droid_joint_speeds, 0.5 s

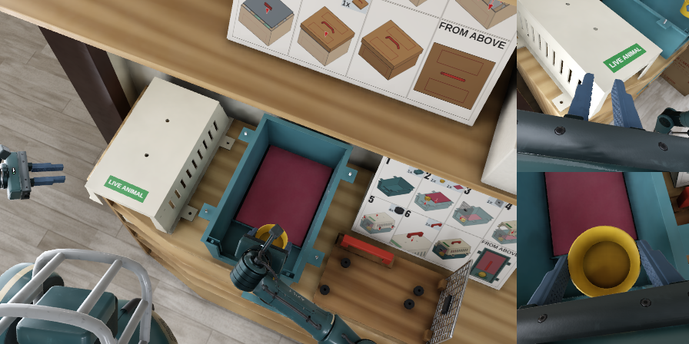R joints 57 49 -66 136 35 -95 -106, 435 -165 1013, 64 0 -77, 0 -100 1, 81. L joints -7 36 48 114 -82 96 -48, 367 394 1061, 58 -67 -46, -76 -65 0, 24. Torso joints 444. Base. Camera 85 -285 2248, 38 17 -91, 40 -92 0

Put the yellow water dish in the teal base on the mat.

[-0.23, -0.19, -0.30, -0.21, -0.46, 0.16, 0.13, 0.28, 0.00, 0.00, 0.00, 0.00, 0.00, 0.00, 0.00, 0.78, 0.000, 0.000, 0.000, 0.000]
